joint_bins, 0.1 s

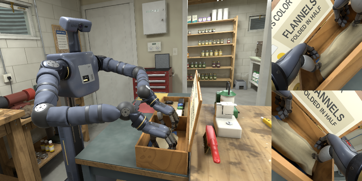R joints 54 45 -56 80 -128 44 -166, 694 -276 33, 21 2 -98, 93 29 21, 22, tips 15 28 125, 21 65 125, 4 66 125, -13 66 122, -28 68 109. L joints 76 2 -94 67 31 -61 72, 667 -89 32, 21 2 -98, -96 19 -20, 22, tips 15 -28 124, 21 -65 125, 4 -65 125, -13 -66 122, -28 -68 109. Torso joints 716. Base. Camera 854 -855 432, -41 88 -25, 91 41 -7

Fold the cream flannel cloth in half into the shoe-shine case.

127 127 128 127 128 126 128 59 128 128 128 128 128 128 128 128 128 128 128 128 128 128 128 126 128 128 128 126 129 129 59 128 128 128 128 128 128 128 128 128 128 128 128 128 128 128 128 128 128 128
